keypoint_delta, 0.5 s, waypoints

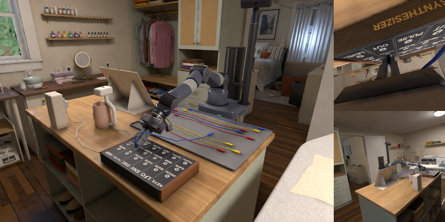R -118 400 731, -55 57 -60, 73 -1 -68, 10. Base. Camera 470, 0 34 94, 100 1 0

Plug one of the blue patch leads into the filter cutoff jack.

R500511501510505495495505509
